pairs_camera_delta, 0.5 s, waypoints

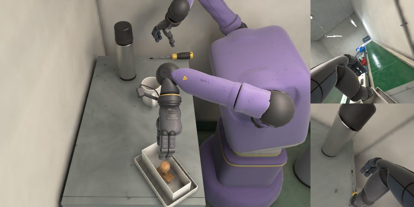R 43 -268 1137, 20 62 76, -72 -44 54, 63, tips 17 1 106, 26 80 107, 7 80 107. L 20 122 732, -11 88 46, -19 -47 86, 42, tips 17 -11 106, 26 -69 107, 7 -69 107. Camera 814, 0 -68 -74

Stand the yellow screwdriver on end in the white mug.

R: position x=+25 y=-8 z=+83 rotation rx=+6.0 ry=+25.8 rz=+18.4 grip=+3 thumb thumb_x=+0 thumb_y=-2 thumb_z=+0 index index_x=+0 index_y=+1 index_z=+0 middle middle_x=+0 middle_y=+1 middle_z=+0 | L: position x=+0 y=+0 z=+0 rotation rx=+0.0 ry=-0.1 rz=-0.1 grip=-1 thumb thumb_x=+0 thumb_y=+1 thumb_z=+0 index index_x=+0 index_y=+0 index_z=+0 middle middle_x=+0 middle_y=+0 middle_z=+0
